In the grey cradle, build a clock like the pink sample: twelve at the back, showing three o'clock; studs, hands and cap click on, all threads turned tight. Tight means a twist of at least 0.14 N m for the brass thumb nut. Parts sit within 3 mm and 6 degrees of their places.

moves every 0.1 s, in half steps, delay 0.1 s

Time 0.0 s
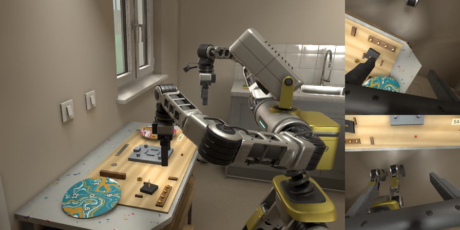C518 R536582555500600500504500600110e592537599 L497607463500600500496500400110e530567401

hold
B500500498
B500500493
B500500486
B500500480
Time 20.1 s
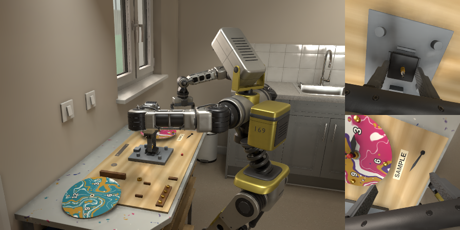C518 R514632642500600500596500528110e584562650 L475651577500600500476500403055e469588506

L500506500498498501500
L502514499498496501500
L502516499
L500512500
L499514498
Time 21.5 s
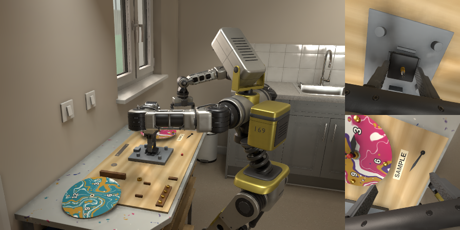C518 R514632642500600500596500528110e584562650 L475651577500600499477499403055e469588506

hold
hold
L500508500502504501500
L500516500502508501500
L500516500
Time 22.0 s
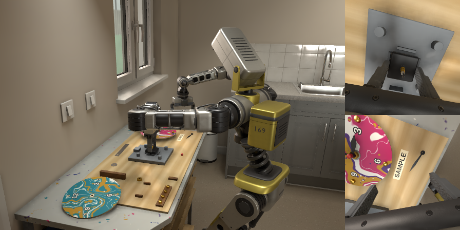C518 R514632642500600500596500528110e584562650 L475652577500600500475500403055e469588506

L500510500
L500514500
L500518500
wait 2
L500510500
L500500500
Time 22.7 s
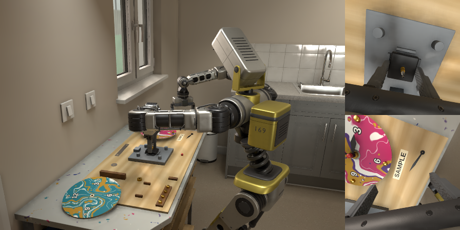C518 R515632642500600500596500528110e584562650 L475653577499600500474500403055e469589506

L500494500
L500488500
L500490500
L500496500
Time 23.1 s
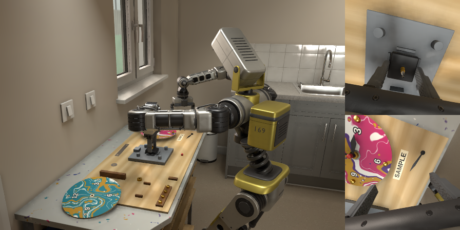C518 R514632642500600500596500528110e585562650 L475652577499600500474500403055e469588505

hold
hold
L500508500
L498516501499502498500
L498518501
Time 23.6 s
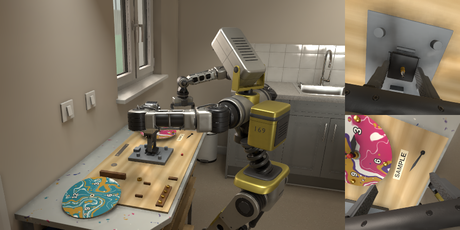C518 R514632642500600500596500528110e584562650 L475652577499600500474500403055e469588505

L500512500
L498516501500500500500
L498518501
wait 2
L498510501
L498502501
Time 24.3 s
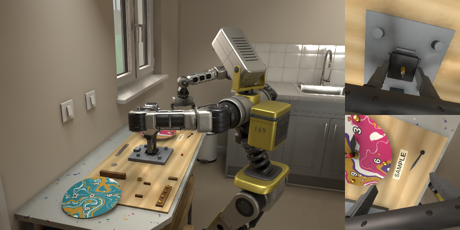C518 R515632642500600500596500528110e584562650 L475653577500600500474500404055e469589506

L498494501
L498490501
L500490500
hold
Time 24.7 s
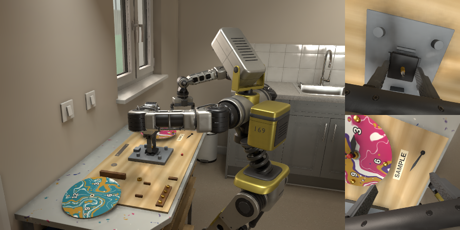C518 R514632642500600500596500528110e584562650 L475652577500600500474500404055e469589506

hold
hold
L499508498500498500500
L499514498500496500500
L499514498500496500500
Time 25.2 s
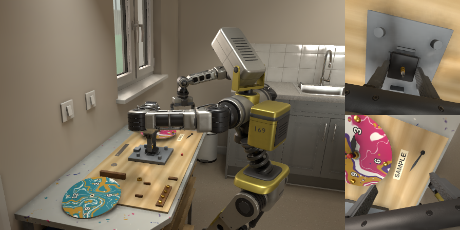C518 R514632642500600500596500528110e584562650 L475652577500600500474500403055e469589506

L500510500
L498512501
L498516501
hold
hold
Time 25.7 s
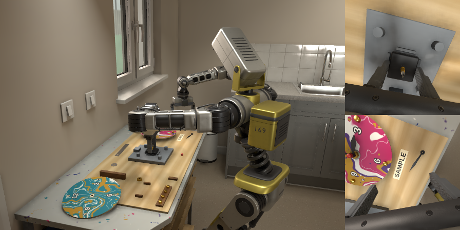C518 R515631642500600500596500528110e584562650 L475653577501600501475501403055e469589505

L498510501
L498504501
L500502500
hold
L500506500
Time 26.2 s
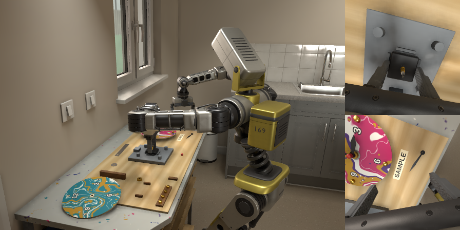C518 R514632642500600500596500528110e584562650 L475653577501600500476500403055e469589505

L500510500
L500514500
L500516500
hold
hold
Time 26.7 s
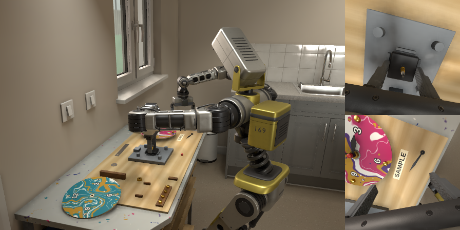C518 R515632642500600500596500528110e584562650 L475653577501600501476501403055e469589505

L500508500
L499500498
L500492500
L500488500
L500488500
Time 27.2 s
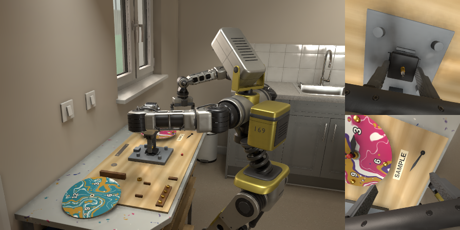C518 R514632642500600500596500528110e585562650 L475652577500600500476500403055e469589505

hold
hold
hold
L500510500
L498518501
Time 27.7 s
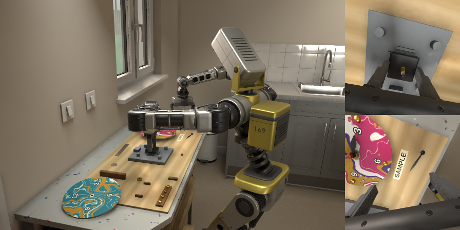C518 R514632642500600500596500528110e584562650 L475651577500600500476500403055e469588505

L498516501
L498512501
L498514499
L498518499
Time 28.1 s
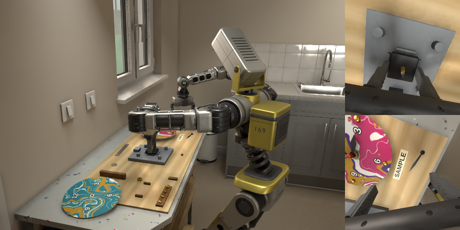C518 R515631642500600500596500528110e584562650 L475653577501600500475501403055e469589505

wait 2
L498510499
L498502499
L498494499
L498488499e499484504
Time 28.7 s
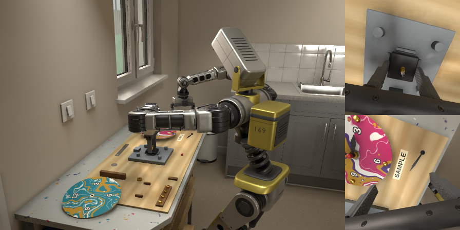C518 R515632642500600500596500528110e584562650 L475653577501600500475501403055e469589505

Le499484504
hold
hold
hold
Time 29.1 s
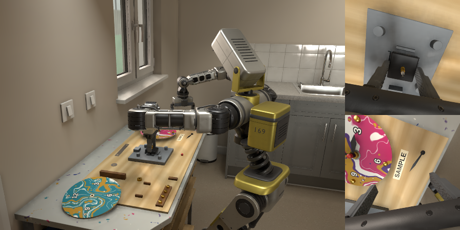C518 R514632642500600500596500528110e585563650 L474651577500600500476500403055e469587505

L501506502
L502514501
L502514501
L500510500
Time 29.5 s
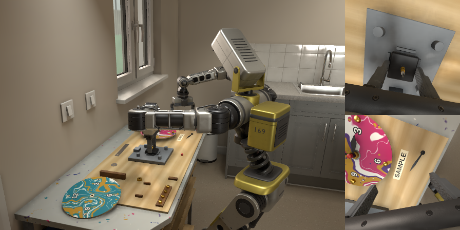C518 R514632642500600500596500528110e585563650 L475653577500600500476500403055e469588506

L500514500
L500516500
L500518500
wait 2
L500508500
L500500500
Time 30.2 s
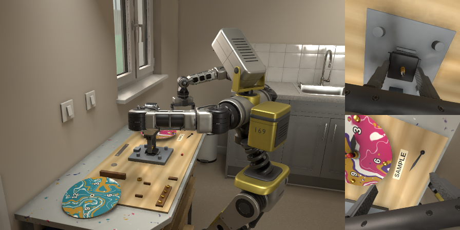C518 R515632642500600500596500528110e585563650 L475653577500600501476501403055e469588505

L500494500
L500488500
L500488500
hold
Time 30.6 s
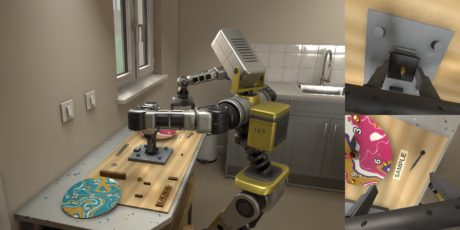C518 R514632642500600500596500528110e585563650 L475652577500600500476500403055e469588506

hold
hold
L498510501
L498516501
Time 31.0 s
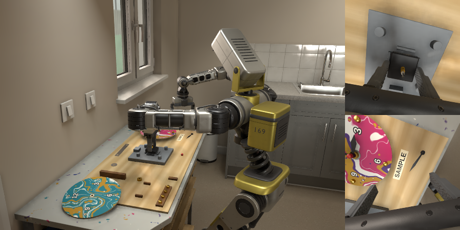C518 R514632642500600500596500528110e585563650 L475651577500600500476500403055e469587506

L500516500500502500500
L500510500
L500514500
L500516500498500501500
L500518500
hold
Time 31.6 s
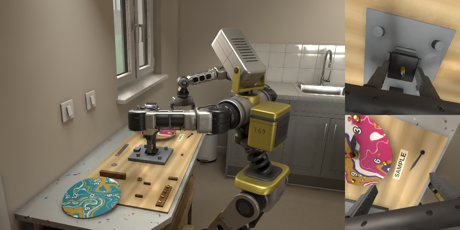C518 R515632642500600500596500528110e585563650 L474653577500600501475501403055e469588506

hold
L500508500
L500500500
L500494500
L500488500
L500488500
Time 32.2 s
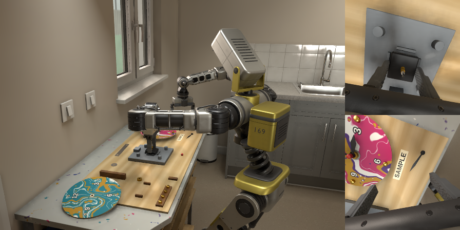C518 R514632642500600500596500528110e585563650 L474653577500600500475500403055e469588506

hold
hold
hold
L502510499
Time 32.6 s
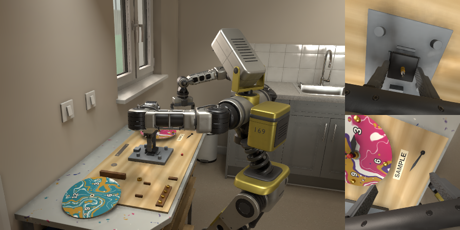C518 R514632642500600500596500528110e585563650 L474651577500600500475500403055e469587506

L503516497
L501516498
L500510500
L500514500
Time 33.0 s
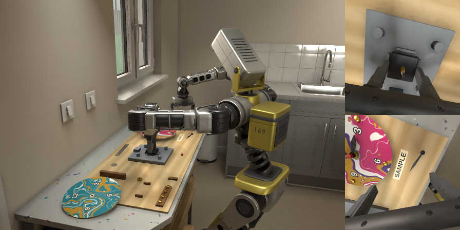C518 R515632642500600500596500528110e585563650 L475653577500600500475500403055e469588505

L500516500
L499516498498500501500
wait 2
L500510500
L500504500
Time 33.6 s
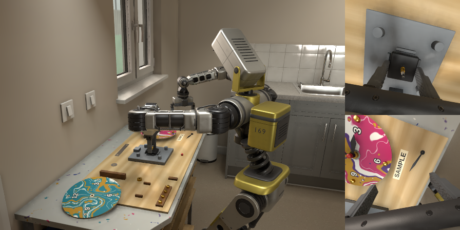C518 R515632642500600500596500528110e585563650 L475653577501600500475501403055e469589505

L500502500
L498502501
L498506501
L498510501
L498514501
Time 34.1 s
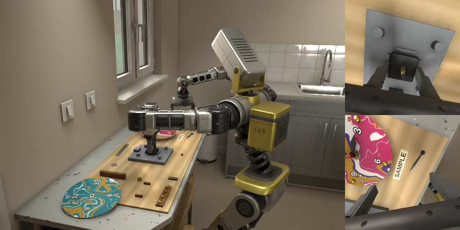C518 R515632642500600500596500528110e585563650 L475653577501600500475500403055e469589506

L498516501
L498518501
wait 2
L498510501
L498504501
L501502502501498502500
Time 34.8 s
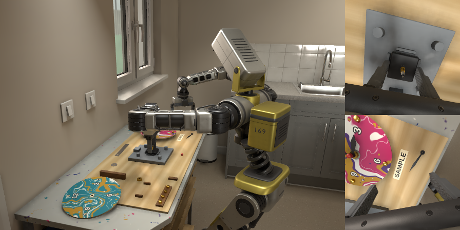C518 R515632642500600500596500528110e585563650 L475653577501600500475500403055e469589506

hold
L501506502500498500500
L499510502
L499512502
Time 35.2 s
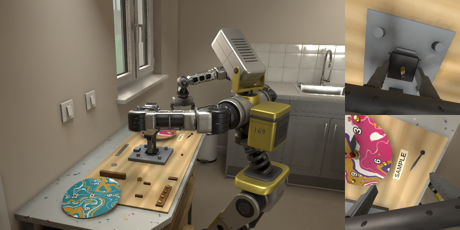C518 R515632642500600500596500528110e585563650 L475653577501600500476500403055e469589506

L499516502
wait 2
L501508502
L501500502
L501492502
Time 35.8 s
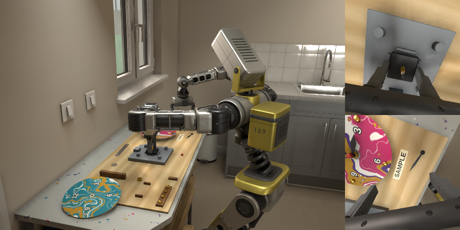C518 R514632642500600500596500528110e585563650 L475653577501600500476500403055e469589506

L501486502
hold
L498496501
hold
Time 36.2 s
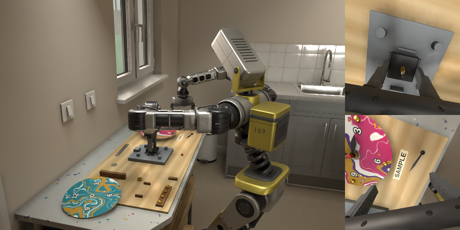C518 R514632642500600500596500528110e585563650 L475651577500600500476500403055e469588506

hold
L501502498498502486500
L501504498495502476500
L499508498497502482500
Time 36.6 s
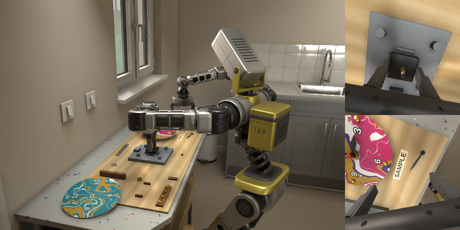C518 R514632642500600500596500528110e585563650 L475651577507600499476501403055e469588506

L500510500
L500510500
L500510500
hold
